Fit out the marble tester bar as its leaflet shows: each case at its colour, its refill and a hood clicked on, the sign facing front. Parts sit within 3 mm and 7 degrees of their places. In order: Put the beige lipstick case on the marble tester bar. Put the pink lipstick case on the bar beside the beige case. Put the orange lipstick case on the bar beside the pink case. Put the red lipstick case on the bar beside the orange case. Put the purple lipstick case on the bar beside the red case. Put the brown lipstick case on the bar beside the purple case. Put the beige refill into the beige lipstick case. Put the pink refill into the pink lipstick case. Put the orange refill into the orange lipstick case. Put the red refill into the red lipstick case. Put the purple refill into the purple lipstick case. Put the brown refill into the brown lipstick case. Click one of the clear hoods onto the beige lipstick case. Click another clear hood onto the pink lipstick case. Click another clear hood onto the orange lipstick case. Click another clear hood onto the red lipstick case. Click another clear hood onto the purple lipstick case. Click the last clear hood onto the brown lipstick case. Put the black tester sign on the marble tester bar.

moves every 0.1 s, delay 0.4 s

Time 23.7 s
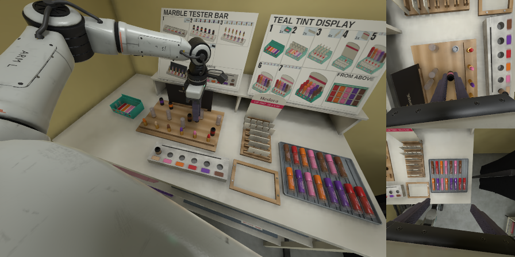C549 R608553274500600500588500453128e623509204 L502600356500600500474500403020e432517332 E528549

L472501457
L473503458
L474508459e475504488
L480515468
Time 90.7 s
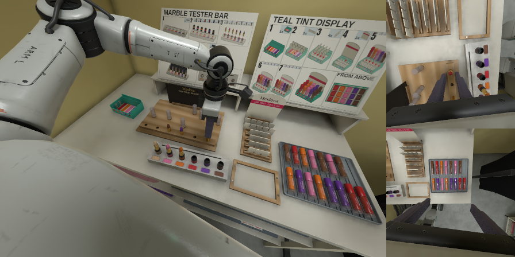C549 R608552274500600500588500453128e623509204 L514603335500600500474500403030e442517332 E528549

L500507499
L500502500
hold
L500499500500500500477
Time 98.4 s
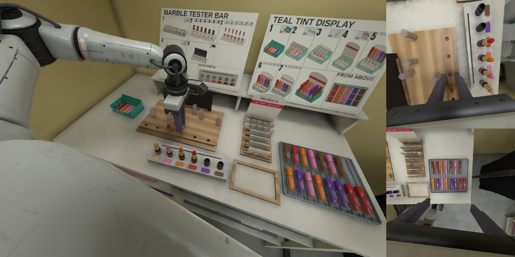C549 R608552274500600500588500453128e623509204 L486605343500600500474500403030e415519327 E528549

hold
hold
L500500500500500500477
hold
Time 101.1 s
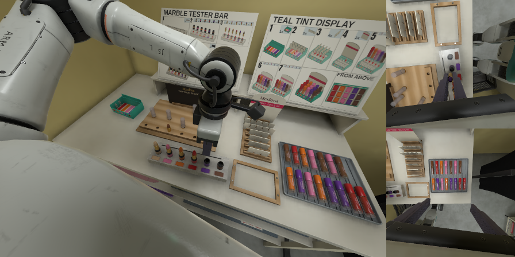C549 R608552274500600500588500453128e623509204 L511594308499600500475500403014e442508330 E528549

hold
hold
hold
L500502500
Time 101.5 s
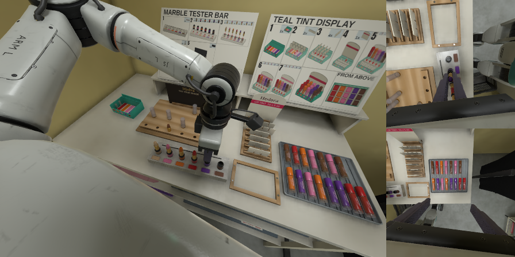C549 R608552274500600500588500453128e623509204 L511599307500600500475500403014e443510331 E528549

L501504500
L500507500
L500508500
L500505500
L500502500
hold
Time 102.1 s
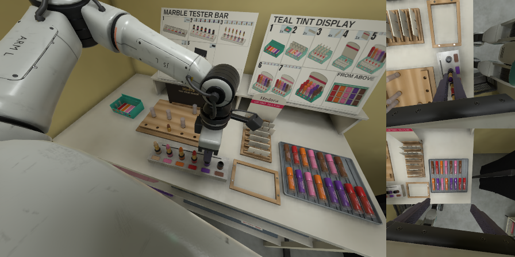C549 R608552274500600500588500453128e623509204 L512600307500600500474500403014e444511331 E528549

hold
L500505500
L500509500
L500509500
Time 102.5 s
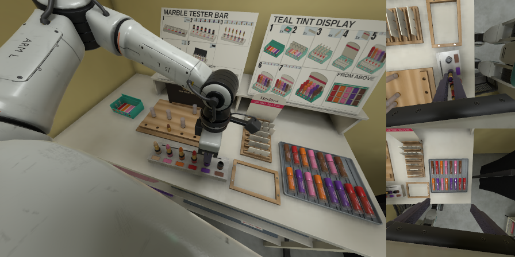C549 R608552274500600500588500453128e623509204 L512602307500600500475500403014e444512331 E528549

L500509500
L499505500
L500501500
L500500500
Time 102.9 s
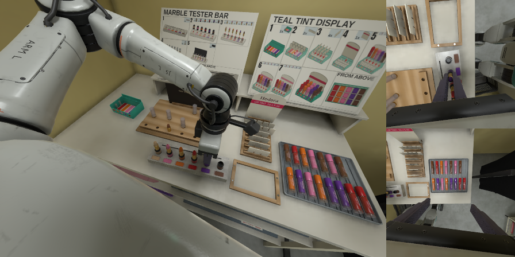C549 R608552274500600500588500453128e623509204 L512604307500600500475500403014e445513331 E528549

hold
hold
L500500500500500500516
hold
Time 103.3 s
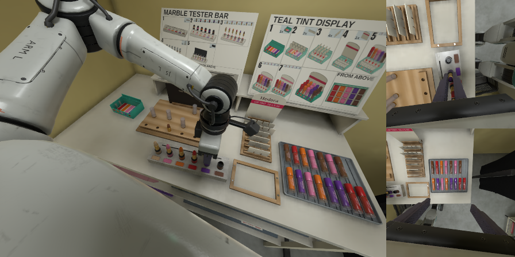C549 R608552274500600500588500453128e623509204 L511604307500600500475500403014e445513331 E528549

hold
hold
hold
hold
L500493500
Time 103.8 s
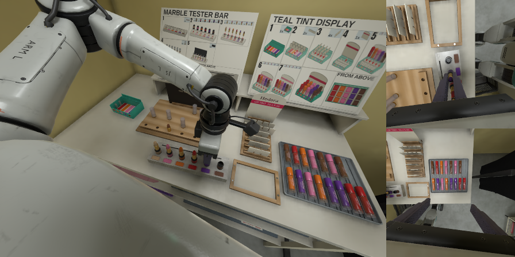C549 R608552274500600500588500453128e623509204 L511604307500600500475500403020e445513331 E528549

L500481500
L498467503
L494457506e483479493
L485463515e474484493
L474482527500500500500e463500496
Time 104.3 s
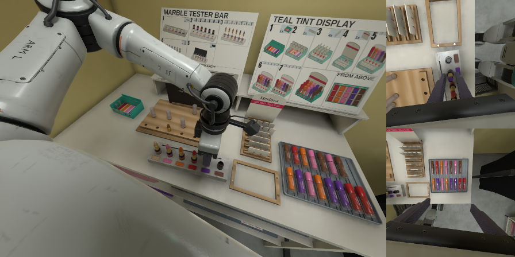C549 R608552274500600500588500453128e623509204 L511603307500600500474500403030e444512331 E528549

L466499536e458511497
L463509538e459514495
L464513537e463516494
L464513537e466515492
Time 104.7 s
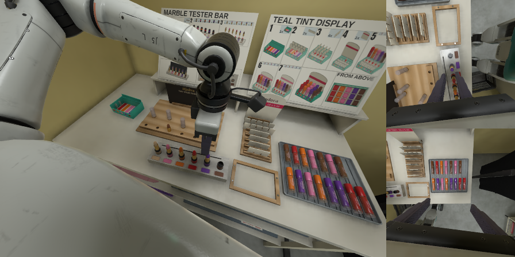C549 R608552274500600500588500453128e623509204 L508587311500600500475500403030e436506329 E528549

L464513538e469514491
L464513537e473515491
L467512534e477512491
L473511528e484509493
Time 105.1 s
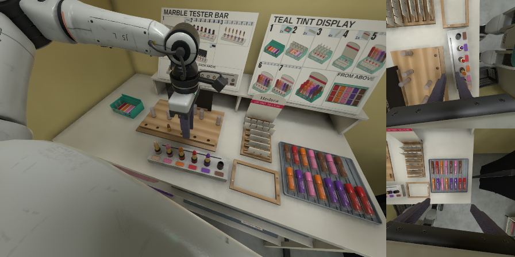C549 R608552274500600500588500453128e623509204 L491590329501600500474500403030e414513325 E528549

L482511519
L492512508
L499510502
hold
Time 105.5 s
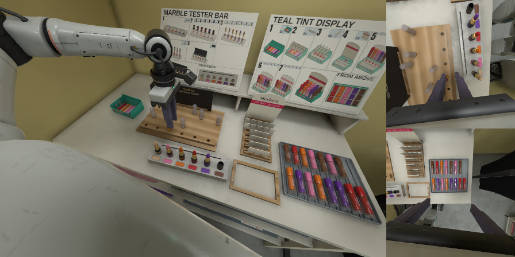C549 R608552274500600500588500453128e623509204 L477595343501600499474499403030e405518322 E528549

hold
hold
L500500500
hold
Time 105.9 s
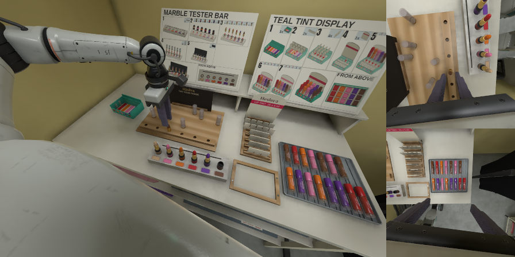C549 R608553274500600500588500453128e623509204 L472600348500600500474500403030e403521321 E528549

hold
L500507500
L499515500
L499522500
L500525500
L500521500
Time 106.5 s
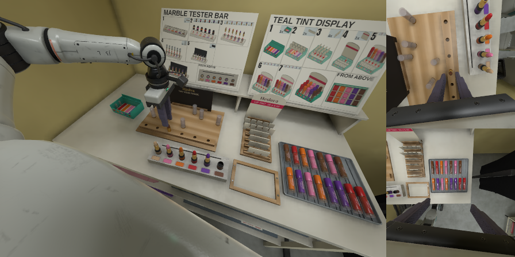C549 R608553274500600500588500453128e623509204 L472601348500600500475500403030e403521321 E528549

L500514501
L500507500
hold
hold
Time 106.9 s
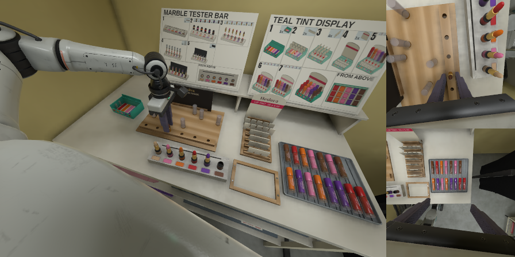C549 R608553274500600500588500453128e623509204 L472611348500600500475500403030e404524323 E528549

L500499500500500500477
hold
hold
hold
hold
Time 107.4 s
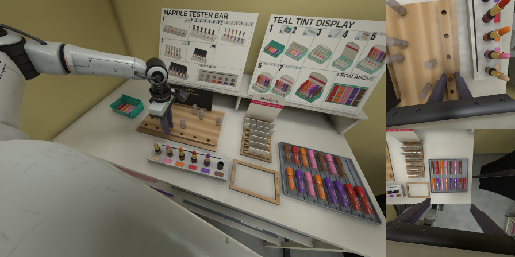C549 R608553274500600500588500453128e623509204 L472613348500600500475500403030e404525323 E528549

hold
L500499500
L500490500
L501479500
L504467497e499485497
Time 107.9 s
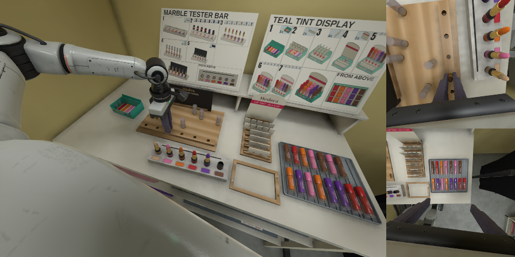C549 R608553274500600500588500453128e623509204 L472613348500600500475500403014e404525323 E528549

L509460491
L520465482
L530475474
L536484469
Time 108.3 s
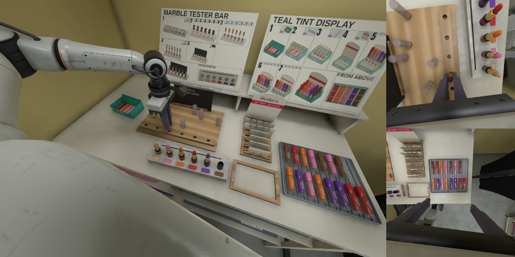C549 R608553274500600500588500453128e623509204 L473604348501600500475500403014e403522322 E528549

L539489468
L539491467e534484509
L538492466
L538492466
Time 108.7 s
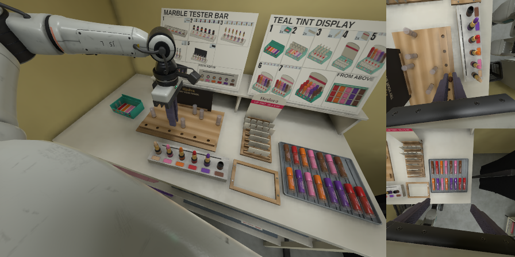C549 R608553274500600500588500453128e623509204 L483592339500600500475500403014e408517323 E528549

L539492467
L539492467
L538495468e544489498
L534508471e542495498
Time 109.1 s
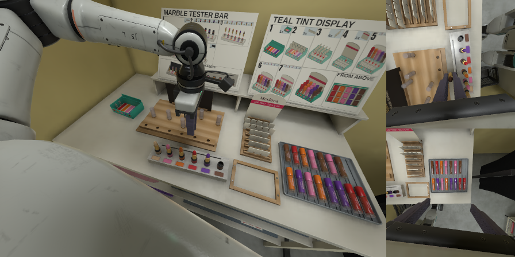C549 R608552274500600500588500453128e623509204 L502588322499600501475500403014e428508328 E528549

L528522476e537505500
L517529486e523511502
L506528495
L501520499
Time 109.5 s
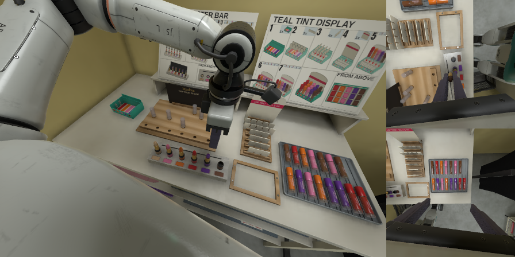C549 R608552274500600500588500453128e623509204 L517586310499600500475500403014e444505329 E528549

L500511500
L500505501
hold
hold
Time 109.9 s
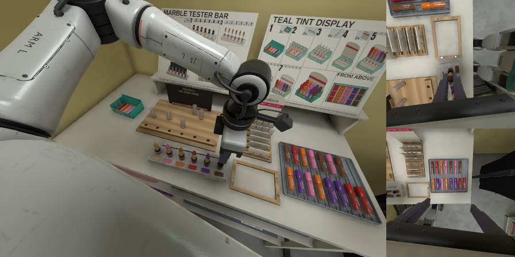C549 R608553274500600500588500453128e623509204 L523598304500600500475500403014e456508329 E528549

hold
hold
L499501500
L499503500
L499506500
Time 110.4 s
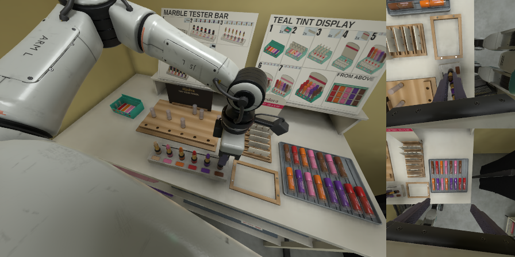C549 R608552274500600500588500453128e623509204 L523600304500600500475500403014e456510329 E528549

L500507500
L500505500
hold
hold
hold
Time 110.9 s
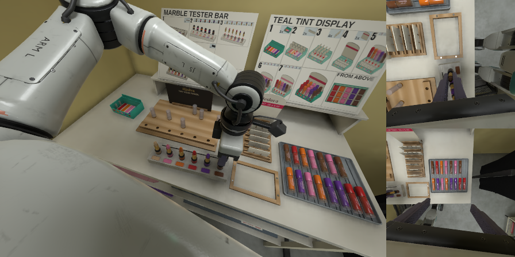C549 R608553274500600500588500453128e623509204 L523602304500600500475500403014e456511330 E528549

L501505500
L501509500
L500510500
L499508500
L499505500
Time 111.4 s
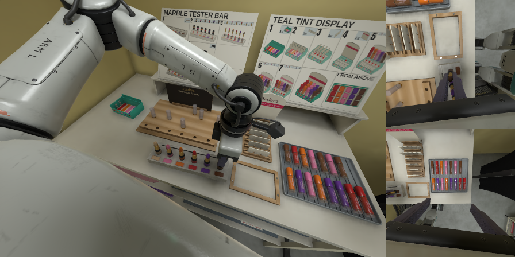C549 R608553274500600500588500453128e623509204 L523603304500600500475500403014e456511330 E528549

L500501500
L500500500
hold
hold
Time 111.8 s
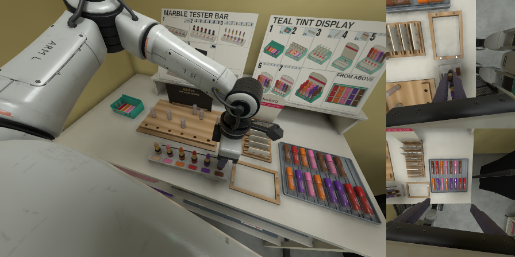C549 R608552274500600500588500453128e624509204 L523605304500600500475500403014e457513330 E528549

L500500500500500500516
hold
hold
hold
hold
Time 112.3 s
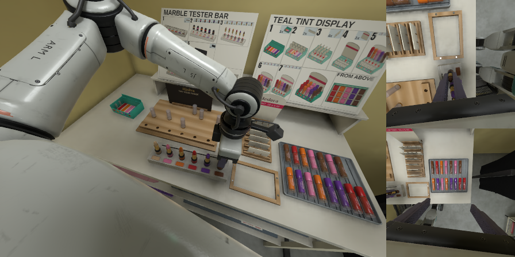C549 R608552274500600500588500453128e623509204 L523604304500600500475500403014e457513330 E528549

hold
L500494500500500500504
L500482500
L499468502
L496458506
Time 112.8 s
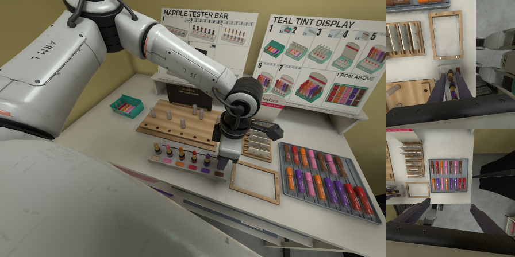C549 R608552274500600500588500453128e623509204 L523604304500600500475500403030e457513330 E528549

L490463515e479483496
L481478528
L474494537
L472505541
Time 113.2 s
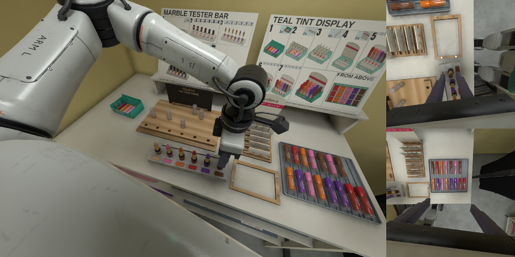C549 R608553274500600500588500453128e623509204 L522594305500600500475500403034e453507329 E528549

L472510541
L472511540
L472511540e474510499
L472511541e477509498
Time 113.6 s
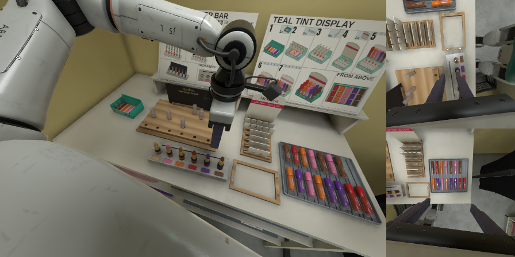C549 R608552274500600500588500453128e623509204 L515586316500600500475500403034e442506329 E528549

L473511541e480510498
L473511541e483510498
L475511537e485510498
L479510530e488508498
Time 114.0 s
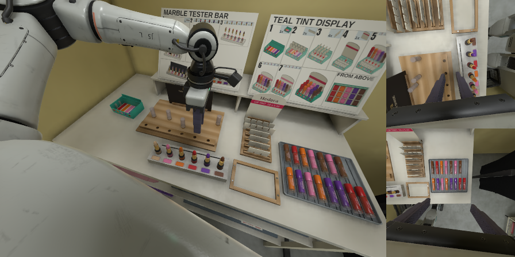C549 R608552274500600500588500453128e623509204 L502590334500600499474499403034e428512329 E528549

L486510520e494505499
L494511509
L499509502
hold
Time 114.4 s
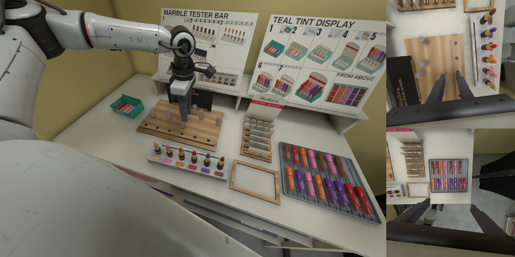C549 R608552274500600500588500453128e623509204 L489596353500600499474499403034e419517328 E528549

hold
hold
hold
hold
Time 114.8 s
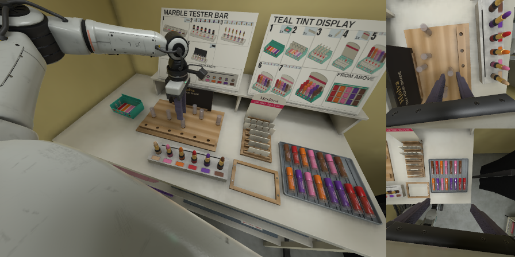C549 R608552274500600500588500453128e623509204 L487600357500600500475500403034e419518328 E528549

L501508500
L501516500
L500522500
L500525500
L500521500
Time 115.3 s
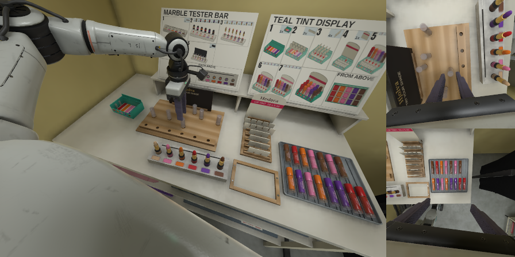C549 R608552274500600500588500453128e623509204 L487600357500600500475500403034e419518329 E528549

L500513500
L500506500
L500502500
hold
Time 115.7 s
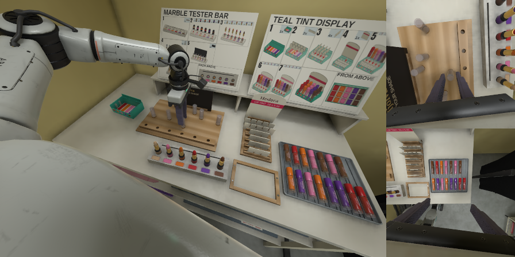C549 R608552274500600500588500453128e623509204 L487609357500600500475500403034e420522330 E528549

L500500500500500500476
hold
hold
hold
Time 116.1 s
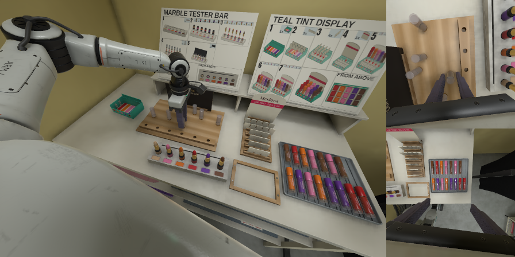C549 R608552274500600500588500453128e623509204 L487613357500600500475500403034e420524330 E528549

hold
hold
L500498500
L499488498
L497477494
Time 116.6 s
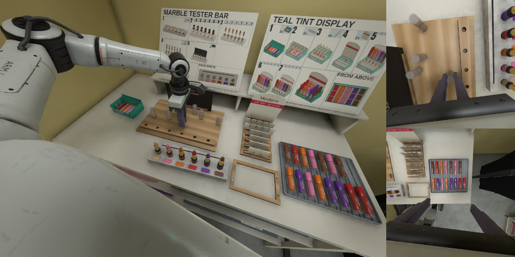C549 R608552274500600500588500453128e623509204 L487613357500600500474500403021e420524330 E528549

L490472483
L483472472e476487488
L480475466
L478478463
L477479461
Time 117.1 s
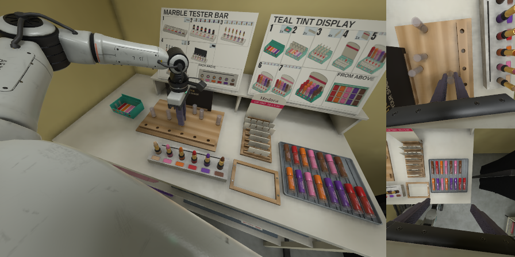C549 R608552274500600500588500453128e623509204 L486607356500600500475500403021e418522329 E528549

L477479461
L478480462
L479482464
L483490471
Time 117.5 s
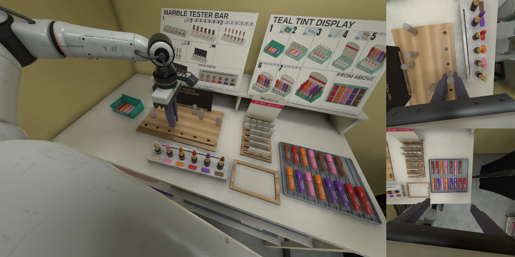C549 R608552274500600500588500453128e623509204 L477595339500600501475501403021e402518320 E528549

L488499480e488501490
L494505490e494500495
L499507497
hold
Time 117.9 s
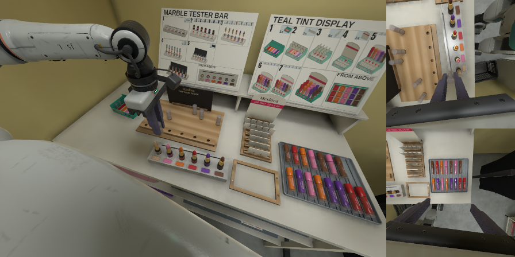C549 R608552274500600500588500453128e623509204 L467586323500600501474501403021e392520313 E528549

hold
L500500500
hold
hold
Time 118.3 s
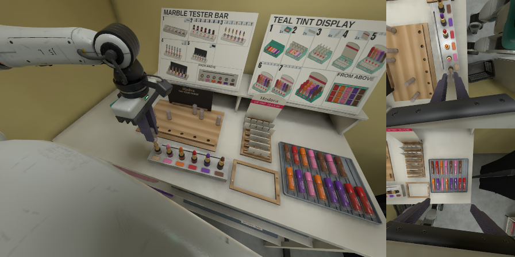C549 R608552274500600500588500453128e623509204 L465588319500600500474500403021e391520312 E528549

L500504500
L500508499
L500511500
L500513500
L500513500
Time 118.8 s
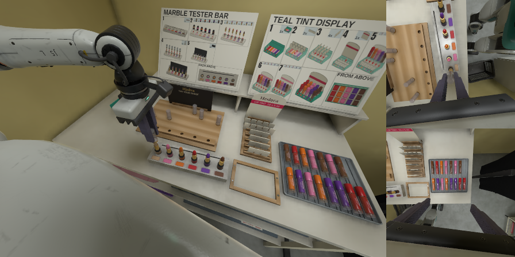C549 R608552274500600500588500453128e623509204 L465588319500600500474500403021e391520312 E528549

L499511499
L499506500
hold
hold
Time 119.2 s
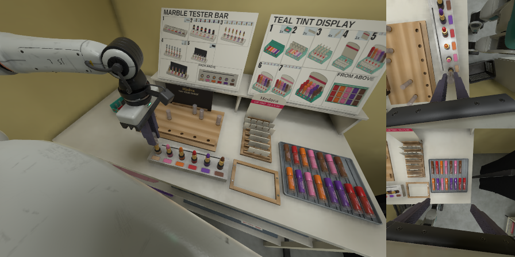C549 R608552274500600500588500453128e623509204 L465594319500600500475500403021e391522313 E528549

L501506500
L501512500
L500511500
L499507500
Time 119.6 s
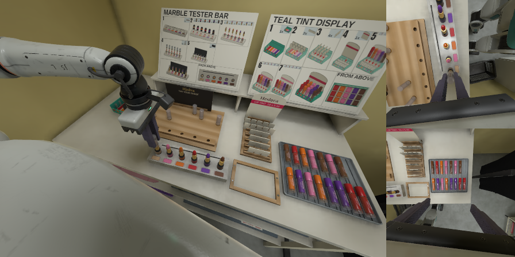C549 R608552274500600500588500453128e623509204 L465596319500600500474500403021e391523312 E528549

L500503502
L500501503
L499501502
L498501499
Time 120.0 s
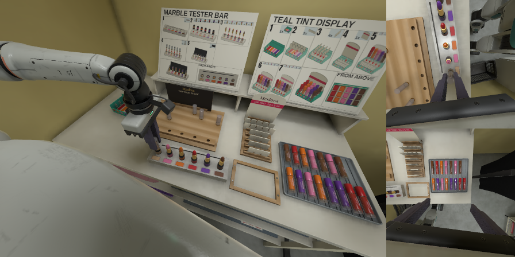C549 R608552274500600500588500453128e623509204 L465600319500600500475500403021e391524313 E528549

L498501498
L498501497
L500501497
L501501497
